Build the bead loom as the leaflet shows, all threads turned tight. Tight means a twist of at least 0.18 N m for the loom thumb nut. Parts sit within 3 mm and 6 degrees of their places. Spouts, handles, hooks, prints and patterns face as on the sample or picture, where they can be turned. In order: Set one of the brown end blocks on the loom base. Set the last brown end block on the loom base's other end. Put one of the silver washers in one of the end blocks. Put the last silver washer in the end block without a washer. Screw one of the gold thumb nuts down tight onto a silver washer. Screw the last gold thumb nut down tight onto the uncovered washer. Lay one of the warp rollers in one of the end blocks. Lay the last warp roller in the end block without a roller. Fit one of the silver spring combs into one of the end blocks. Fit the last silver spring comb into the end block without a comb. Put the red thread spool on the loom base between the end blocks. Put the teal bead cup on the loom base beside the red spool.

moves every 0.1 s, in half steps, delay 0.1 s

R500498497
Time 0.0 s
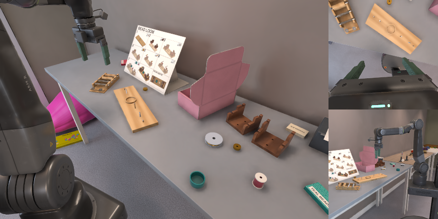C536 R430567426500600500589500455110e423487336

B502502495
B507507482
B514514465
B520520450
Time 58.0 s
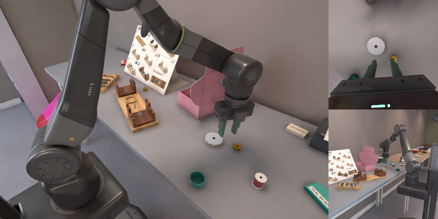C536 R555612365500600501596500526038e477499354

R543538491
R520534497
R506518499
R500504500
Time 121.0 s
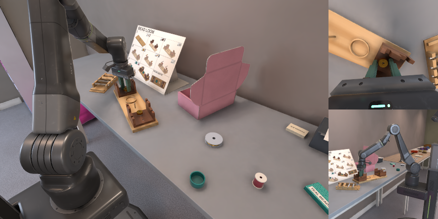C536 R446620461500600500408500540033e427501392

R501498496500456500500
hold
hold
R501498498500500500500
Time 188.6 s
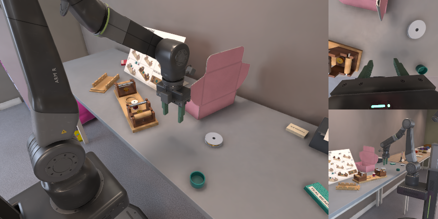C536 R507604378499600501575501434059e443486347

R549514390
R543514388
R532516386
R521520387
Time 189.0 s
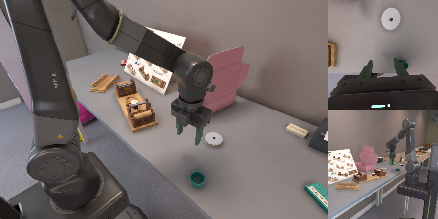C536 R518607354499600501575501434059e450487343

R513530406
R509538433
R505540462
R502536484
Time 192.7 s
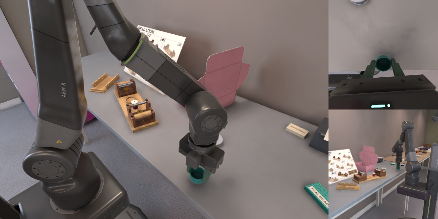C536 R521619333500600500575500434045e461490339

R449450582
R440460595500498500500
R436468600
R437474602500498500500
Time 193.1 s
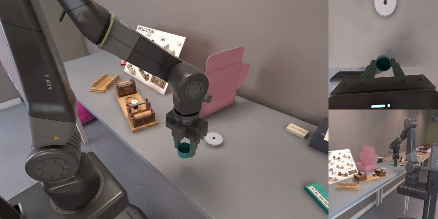C536 R511608349500600500576500435045e445486341

R437474602
R437476602502496501500
R437474602
R439474604
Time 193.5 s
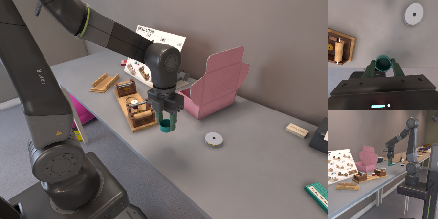C536 R498602371500600499577499436045e434484340

R439474604502498501500
R439476604502496501500
R437476602
R436476604502498501500
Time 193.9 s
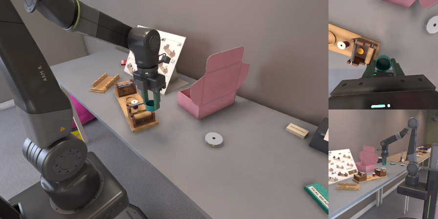C536 R484597393501600499578499437045e430484341

R437478605502496501500
R437486605
R437496605502498501500
R437510605
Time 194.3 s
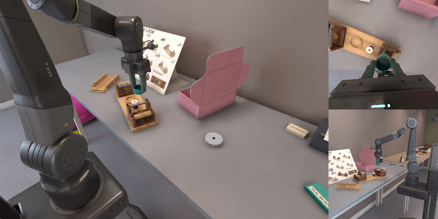C536 R468592419501600499579499439045e430485352

R441530600502498501500
R451556583
R463576562502498501500
R478582538
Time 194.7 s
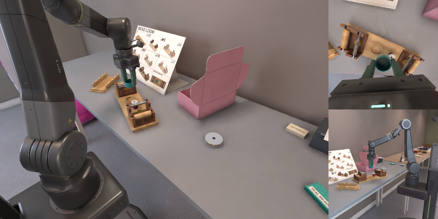C536 R457599437501600499580499440045e430489365

R491576520
R497560508
R499542502
R500522497
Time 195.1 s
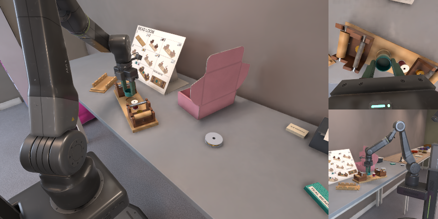C536 R454616443500600500580500441045e430494380

hold
hold
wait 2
R501498498
R502498497
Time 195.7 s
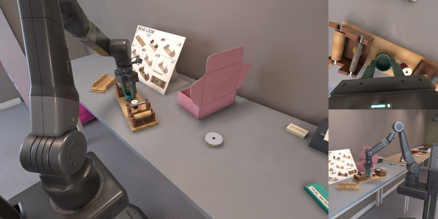C536 R454618443500600500580500441045e430495380

hold
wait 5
R500500497
R500504497
R501508498
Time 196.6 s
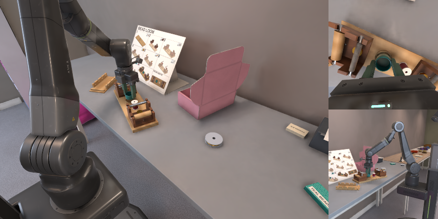C536 R454618442500600500580500441045e431494380

R501510498
R502510497
R501510496
R500508497
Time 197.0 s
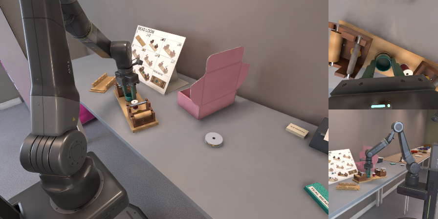C536 R455620442500600500580500441045e431495382

R498508499
R501506498
R501502498
hold
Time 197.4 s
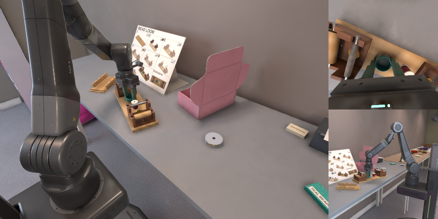C536 R455622442500600500580500441045e431496383

hold
R500500497500500500509
hold
hold
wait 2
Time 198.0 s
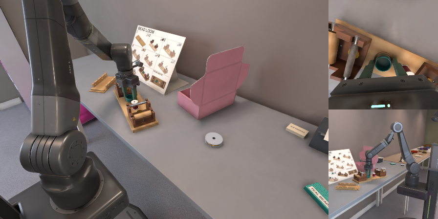C536 R454622442500600500580500441054e431496383

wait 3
R501480498500500500505
R501458498
R500436497
R500422497
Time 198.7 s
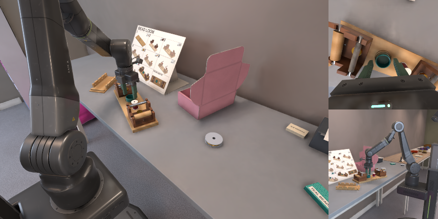C536 R455616442500600500580500441059e431495380

R499412494
R498412489
R493422468
R485434448
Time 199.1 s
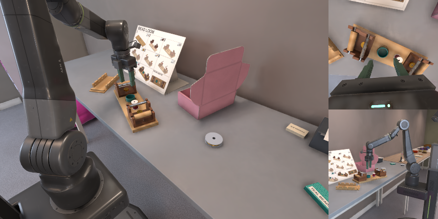C536 R454597441500600500580500441059e429490368

R482450433
R482466428
R486478441
R489484460
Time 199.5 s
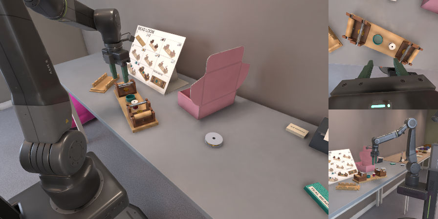C536 R450588426500600500580500441059e427485350

R496492482
hold
R501500498
hold
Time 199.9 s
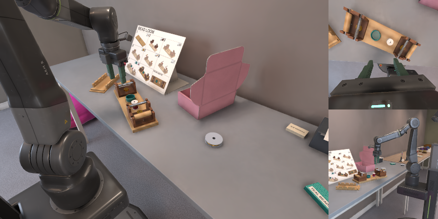C536 R449586423500600500580500441059e426484344

hold
hold
hold
hold
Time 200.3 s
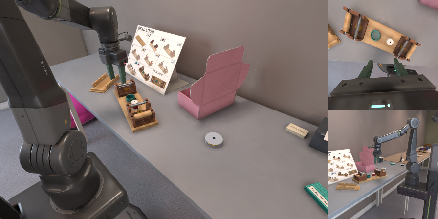C536 R449586423500600500580500441059e426484344

hold
hold
hold
hold
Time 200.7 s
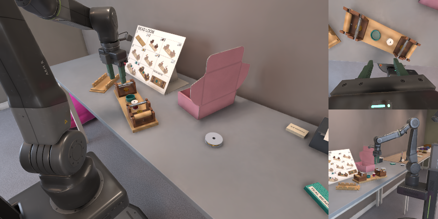C536 R449586423500600500580500441059e426484344

done
